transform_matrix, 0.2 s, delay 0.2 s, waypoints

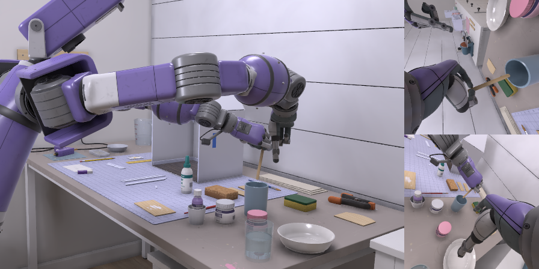R 618 -326 242, 0 0 -100, 71 70 0, 72, tips 15 -12 123, 15 106 124, 6 44 74, -10 40 66. L 755 -146 215, 84 17 -51, -19 98 0, 0, tips 18 -35 106, 19 -55 108, 7 -44 64, -11 -42 57. Camera -282 -1177 482, 60 79 -16, 80 -60 3
right matrix: -0.705 0.710 0.003 0.618 0.710 0.705 0.000 -0.326 -0.002 0.002 -1.000 0.242; gripper: 0.072; thumb: 0.015 -0.012 0.123; index: 0.015 0.106 0.124; middle: 0.006 0.044 0.074; ring: -0.010 0.040 0.066
left matrix: -0.503 -0.193 0.843 0.755 -0.099 0.981 0.166 -0.146 -0.859 0.000 -0.512 0.215; gripper: 0.000; thumb: 0.018 -0.035 0.106; index: 0.019 -0.055 0.108; middle: 0.007 -0.044 0.064; ring: -0.011 -0.042 0.057

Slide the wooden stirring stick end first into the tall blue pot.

right matrix: -0.715 0.699 0.001 0.618 0.699 0.715 -0.001 -0.326 -0.001 0.000 -1.000 0.242; gripper: 0.071; index: 0.015 0.105 0.124
left matrix: -0.504 -0.194 0.842 0.755 -0.101 0.981 0.166 -0.145 -0.858 -0.001 -0.514 0.163; thumb: 0.019 -0.039 0.104; index: 0.020 -0.052 0.106; middle: 0.007 -0.045 0.064
